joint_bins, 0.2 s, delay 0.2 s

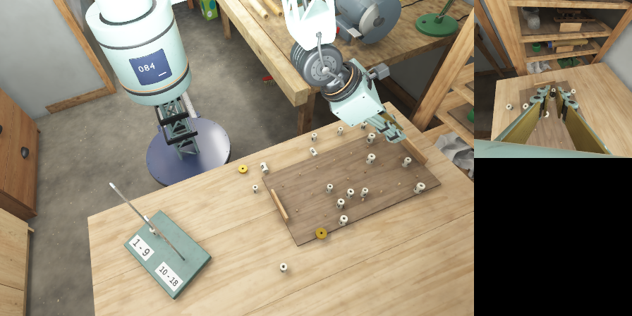R joints -28 54 111 -54 -32 18, 752 549 165, 26 63 -73, 92 -38 0, 16. Torso joints 240. Camera 1100 46 805, -57 12 -81, 36 93 -12

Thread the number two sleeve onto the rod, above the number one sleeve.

132 117 150 178 120 107 1 128
